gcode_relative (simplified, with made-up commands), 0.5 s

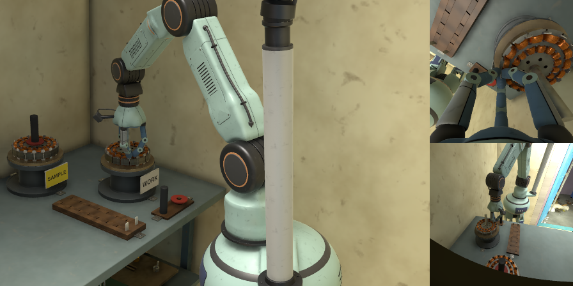R 339 -353 157, -4 0 -100, -21 -98 1, 2, tips 0 -8 147, 6 4 145, -10 6 147. Base. Camera 5 1157 806, 5 -93 -37, -99 -8 7

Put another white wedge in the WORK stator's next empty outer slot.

G91 G1 X0.5 Y1.2 Z11.5 A-1.8 B2.9 C8.1 S11.2
M100 (thumb) 0.0 -9.8 2.0
M100 (index) 9.3 12.2 3.3
M100 (middle) -5.1 3.2 0.0
